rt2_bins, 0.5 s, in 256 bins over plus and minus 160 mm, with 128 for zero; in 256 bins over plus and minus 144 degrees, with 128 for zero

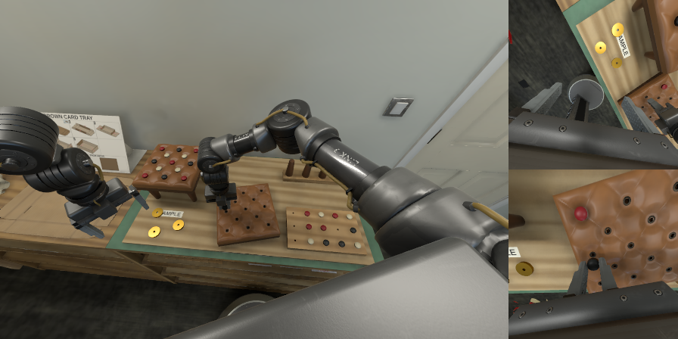R 506 -4 110, 0 -1 -100, -15 -99 1, 22. L 440 272 284, 0 0 -100, 48 -88 0, 110. Base. Head -16 49. Camera 125 -20 746, 63 -18 -75, -27 -96 0

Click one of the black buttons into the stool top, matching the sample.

0 129 129 122 128 128 128 255 128 128 128 128 128 128 0 128 128 128 128 128
